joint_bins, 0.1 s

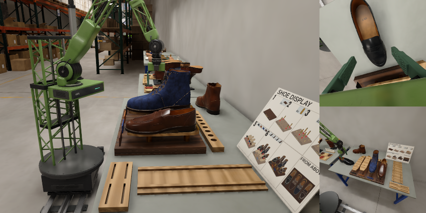R joints -14 31 123 0 26 -100, 677 159 151, 0 0 -100, 91 41 0, 100. Torso joints 595. Base. Camera 1380 -1245 467, -42 86 -29, 90 44 1

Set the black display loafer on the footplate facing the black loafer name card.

127 130 129 129 125 125 244 128 128 128 128
